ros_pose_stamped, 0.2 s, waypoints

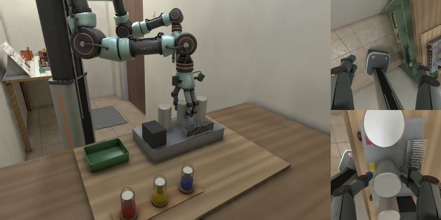R 446 -264 117, 1 -1 -100, 57 -82 2, 57, tips 0 -38 145, 12 37 146, -12 37 147. L 416 238 214, 6 -33 -94, 17 -93 34, 126, tips 0 75 145, 12 -74 147, -12 -74 147. Base. Camera 421 -950 427, -5 91 -41, 100 6 2
right_pose: {position: {x: 0.4465, y: -0.2643, z: 0.1165}, orientation: {x: 0.955, y: 0.296, z: 0.004, w: 0.008}}
right_gripper: {position: 0.0572}
right_thumb: {thumb_x: 0.0000, thumb_y: -0.0376, thumb_z: 0.1453}
right_index: {index_x: 0.0115, index_y: 0.0369, index_z: 0.1461}
right_middle: {middle_x: -0.0115, middle_y: 0.0366, middle_z: 0.1468}
left_pose: {position: {x: 0.4164, y: 0.2383, z: 0.2138}, orientation: {x: 0.981, y: 0.087, z: 0.014, w: 0.170}}
left_gripper: {position: 0.1261}
left_thumb: {thumb_x: 0.0000, thumb_y: 0.0751, thumb_z: 0.1454}
left_index: {index_x: 0.0115, index_y: -0.0741, index_z: 0.1465}
left_middle: {middle_x: -0.0115, middle_y: -0.0741, middle_z: 0.1465}
base: {forward: 0.0000, left: 0.0000, turn_left: 0.000}

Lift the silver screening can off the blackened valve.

right_pose: {position: {x: 0.4470, y: -0.2637, z: 0.1165}, orientation: {x: 0.955, y: 0.296, z: 0.003, w: 0.008}}
right_gripper: {position: 0.0577}
right_thumb: {thumb_x: 0.0000, thumb_y: -0.0375, thumb_z: 0.1454}
right_index: {index_x: 0.0115, index_y: 0.0373, index_z: 0.1461}
right_middle: {middle_x: -0.0115, middle_y: 0.0365, middle_z: 0.1468}
left_pose: {position: {x: 0.4164, y: 0.2383, z: 0.2137}, orientation: {x: 0.981, y: 0.087, z: 0.014, w: 0.170}}
base: {forward: 0.0000, left: 0.0001, turn_left: 0.000}
